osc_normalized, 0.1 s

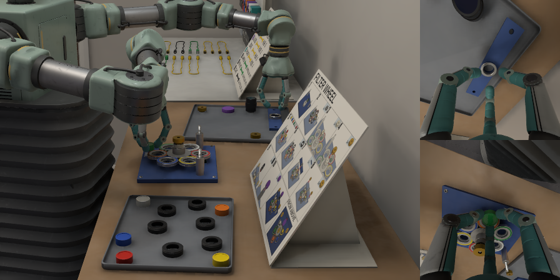R 339 -11 60, 0 -1 -100, -1 100 -1, 25, tips 0 -20 146, 18 10 146, -18 10 146. L 621 423 58, 0 0 -100, 40 92 0, 37, tips 0 27 147, 23 -13 146, -22 -13 146. Base. Camera 753 -1381 573, -17 93 -33, 98 19 1

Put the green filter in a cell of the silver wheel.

[0.053, 0.069, 0.020, 0.000, 0.000, 0.000, 0.86, 0.000, 0.000, 0.000, 0.000, 0.000, 0.000, 0.000, 0.000, 0.000, 0.000, 0.000, 0.000, 0.000, 0.000, 0.000, 0.48, 0.000, 0.000, 0.000, 0.000, 0.000, 0.000, 0.000, 0.000, 0.000, 0.000, 0.000, 0.000]
